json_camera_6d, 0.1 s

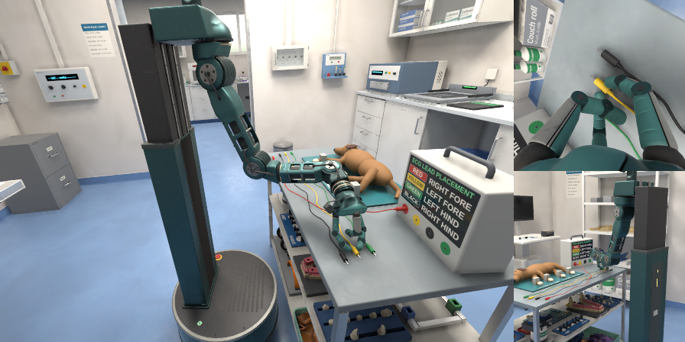R 286 220 678, 12 98 -15, -9 16 98, 27, tips 0 29 106, 16 9 152, -15 9 152. Base. Camera 518, -5 -91 -42
{"arm": {"position": [0.286, 0.220, 0.678], "rotation": [-0.988, 0.109, -0.107, -0.088, 0.165, 0.982], "gripper": 0.027, "thumb": [0.000, 0.029, 0.106], "index": [0.016, 0.009, 0.152], "middle": [-0.015, 0.009, 0.152]}, "base": [0.000, 0.000, 0.000]}

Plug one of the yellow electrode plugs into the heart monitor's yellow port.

{"arm": {"position": [0.286, 0.220, 0.678], "rotation": [-0.988, 0.109, -0.107, -0.088, 0.165, 0.982], "gripper": 0.024, "thumb": [0.000, 0.029, 0.107], "index": [0.011, 0.007, 0.152], "middle": [-0.011, 0.006, 0.152]}, "base": [0.000, 0.000, 0.000]}
